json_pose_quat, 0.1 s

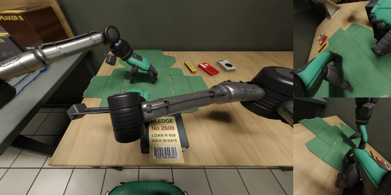R 444 49 13, 12 1 -99, 99 1 12, 29, tips 16 17 107, 16 77 108, 6 43 74, -10 40 66, -21 39 59. L 609 20 16, 6 -1 -100, 0 100 -1, 96, tips 15 10 124, 21 -104 125, 4 -104 125, -12 -104 122, -28 -102 103. Base. Head 0 30. Camera 238 0 330, 65 0 -76, 0 -100 0
{"right": {"position": [0.444, 0.049, 0.013], "rotation": [0.039, 0.704, 0.708, 0.046], "gripper": 0.029, "thumb": [0.016, 0.017, 0.107], "index": [0.016, 0.077, 0.108], "middle": [0.006, 0.043, 0.074], "ring": [-0.010, 0.040, 0.066], "little": [-0.021, 0.039, 0.059]}, "left": {"position": [0.609, 0.020, 0.016], "rotation": [0.028, 0.000, 1.000, -0.006], "gripper": 0.096, "thumb": [0.015, 0.010, 0.124], "index": [0.021, -0.104, 0.125], "middle": [0.004, -0.104, 0.125], "ring": [-0.012, -0.104, 0.122], "little": [-0.028, -0.102, 0.103]}, "base": [0.000, 0.000, 0.000], "head": [0.001, 0.519]}

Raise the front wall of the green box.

{"right": {"index": [0.016, 0.078, 0.108]}, "left": {"position": [0.609, 0.020, 0.008], "index": [0.021, -0.103, 0.125], "ring": [-0.013, -0.104, 0.122]}}
